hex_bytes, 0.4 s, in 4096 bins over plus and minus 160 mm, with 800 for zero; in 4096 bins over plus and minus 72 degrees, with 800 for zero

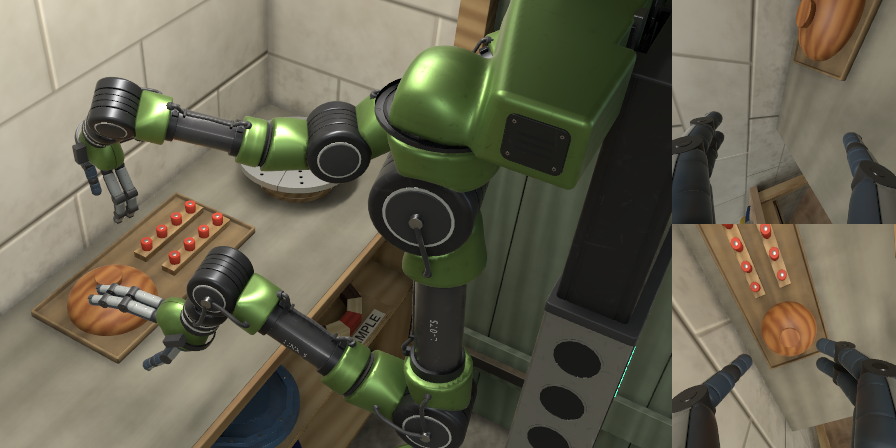R -349 950 1139, 0 100 0, 68 0 -73, 70, tips 0 -44 146, 12 43 147, -12 43 147. L -279 1000 888, -84 46 28, 44 89 -15, 126, tips 0 75 145, 12 -74 147, -12 -74 147. Base. Camera 1180, 3 65 76, 100 -4 0

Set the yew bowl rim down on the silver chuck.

8037FF961800800800715800800800800800800800800800800800800800800800000800800800800800800800800800800800800
